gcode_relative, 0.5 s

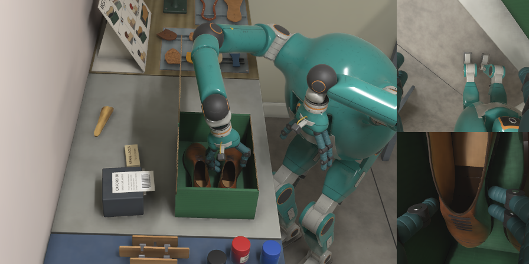R 532 2 59, -23 11 -97, 67 -70 -24, 57, tips 0 -37 145, 12 36 146, -12 38 147. L 435 175 188, 0 0 -100, 0 -100 0, 126, tips 0 75 145, 12 -74 147, -12 -74 147. Base. Camera 1445 761 1231, -53 -52 -67, -73 68 5

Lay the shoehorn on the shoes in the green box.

T1 G91 G1 X1.5 Y-26.2 Z97.8 A0.4 B-2.4 C-0.1 S60.1
T1 M100 (index) 0.0 -2.6 0.1
T1 M100 (middle) 0.0 -2.3 0.0
